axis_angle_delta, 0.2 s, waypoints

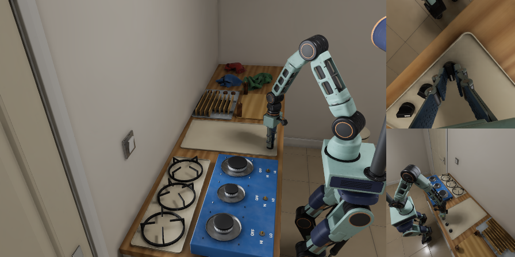R 347 -227 887, 1 1 -100, 46 89 1, 18. Base. Camera 339 1294 1886, 24 -82 -51, -97 -25 -5

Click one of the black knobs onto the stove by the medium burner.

position: 0.0 0.0 0.0; gripper: 0.0
base: 0.0 0.0 0.0
